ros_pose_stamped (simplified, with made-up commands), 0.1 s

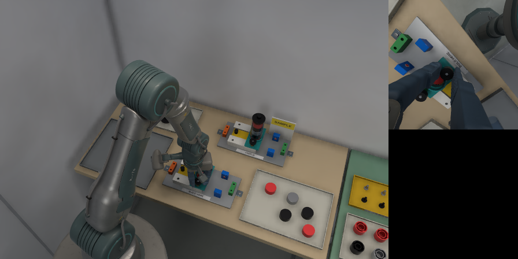R 407 -31 66, -1 0 -100, -66 75 1, 27. Base. Camera -148 -421 1261, 50 35 -79, 55 -84 -2
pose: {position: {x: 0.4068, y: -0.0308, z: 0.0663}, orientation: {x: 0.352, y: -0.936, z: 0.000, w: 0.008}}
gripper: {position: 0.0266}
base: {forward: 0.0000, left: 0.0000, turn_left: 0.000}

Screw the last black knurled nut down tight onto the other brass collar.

pose: {position: {x: 0.4121, y: -0.0282, z: 0.0672}, orientation: {x: 0.102, y: -0.995, z: -0.002, w: 0.003}}
gripper: {position: 0.0000}
base: {forward: 0.0002, left: 0.0001, turn_left: 0.000}
